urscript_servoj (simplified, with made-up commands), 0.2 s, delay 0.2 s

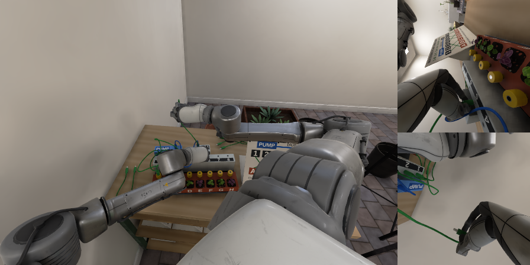R joints -28 71 3 126 -36 -15 20, 519 -469 329, 87 -45 -20, 47 88 6, 0, tips 18 40 122, 19 63 123, 7 49 67, -11 47 60. L joints 70 -14 -97 68 31 -12 -19, 413 -468 118, 49 -58 -65, 73 68 -6, 0, tips 17 -39 134, 18 -60 136, 7 -49 68, -12 -47 60. Torso joints 811. Base. Head -52 42. Camera 105 -70 715, 45 -58 -68, -79 -62 0
right: servoj([-0.4916, 1.2305, 0.0567, 2.2042, -0.6278, -0.2629, 0.3530])
right: rq_move(255)
right: set_thumb([0.018, 0.040, 0.122])
right: set_index([0.019, 0.063, 0.123])
right: set_middle([0.007, 0.049, 0.067])
right: set_ring([-0.011, 0.047, 0.060])
left: servoj([1.2262, -0.2471, -1.6898, 1.1854, 0.5489, -0.2019, -0.3238])
left: rq_move(255)
left: set_thumb([0.017, -0.039, 0.134])
left: set_index([0.018, -0.060, 0.136])
left: set_middle([0.007, -0.049, 0.068])
left: set_ring([-0.012, -0.047, 0.060])
set_torso([0.811])
set_base([0.000, 0.000, 0.0000])
set_head([-0.9057, 0.7398])

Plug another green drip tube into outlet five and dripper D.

right: servoj([-0.4903, 1.2299, 0.0569, 2.2010, -0.6270, -0.2599, 0.3533])
right: set_thumb([0.022, 0.053, 0.117])
right: set_index([0.021, 0.049, 0.116])
left: servoj([1.2174, -0.2596, -1.7034, 1.1539, 0.5562, -0.1827, -0.3310])
left: rq_move(254)
left: set_thumb([0.023, -0.081, 0.111])
left: set_index([0.027, -0.016, 0.108])
set_base([0.000, 0.000, 0.0001])
